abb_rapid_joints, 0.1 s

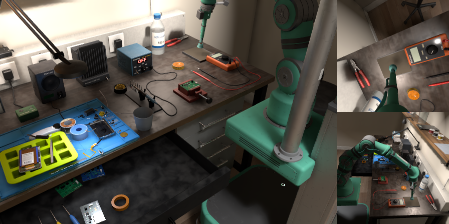R joints 11 23 14 86 -14 56 -105, 672 -120 137, 17 -3 -99, -97 19 -17, 40. Torso joints 401. Camera -424 922 805, 65 -50 -58, -61 -79 0
MoveAbsJ [11.4,22.6,13.8,85.9,-14.2,55.7,-105.3], vmax, fine, tool0;
g_MoveTo 40.0;
Set_torso [401.3];

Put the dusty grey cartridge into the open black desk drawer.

MoveAbsJ [11.1,23.2,14.5,85.9,-14.3,53.8,-104.2], vmax, fine, tool0;
